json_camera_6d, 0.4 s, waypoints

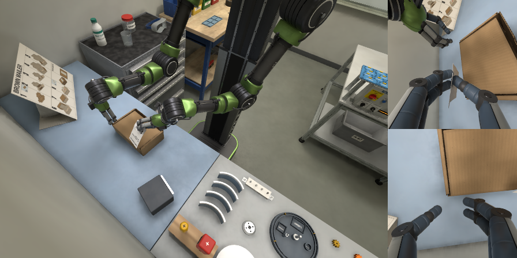R -426 -54 879, -6 58 82, 76 56 -34, 38, tips 0 -28 145, 12 27 146, -12 27 146. L -243 -10 818, -89 24 39, 43 14 89, 0, tips 0 7 145, 12 -6 146, -12 -6 146. Base. Camera 1711, 7 -57 -82
{"right": {"position": [-0.426, -0.054, 0.879], "rotation": [0.652, -0.598, 0.466, 0.756, 0.558, -0.342], "gripper": 0.038, "thumb": [0.000, -0.028, 0.145], "index": [0.012, 0.027, 0.146], "middle": [-0.012, 0.027, 0.146]}, "left": {"position": [-0.243, -0.010, 0.818], "rotation": [-0.164, -0.961, 0.224, 0.428, 0.135, 0.893], "gripper": 0.000, "thumb": [0.000, 0.007, 0.145], "index": [0.012, -0.006, 0.146], "middle": [-0.012, -0.006, 0.146]}, "base": [0.000, 0.000, 0.000]}

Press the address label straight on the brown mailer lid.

{"right": {"position": [-0.426, -0.056, 0.881], "rotation": [0.651, -0.596, 0.470, 0.757, 0.556, -0.344], "gripper": 0.039, "thumb": [0.000, -0.028, 0.145], "index": [0.012, 0.028, 0.146], "middle": [-0.012, 0.027, 0.147]}, "left": {"position": [-0.295, -0.088, 0.870], "rotation": [-0.214, -0.959, 0.184, 0.332, 0.105, 0.937], "gripper": 0.000, "thumb": [0.000, -0.002, 0.140], "index": [0.012, 0.000, 0.143], "middle": [-0.012, 0.000, 0.144]}, "base": [0.000, -0.001, 0.000]}
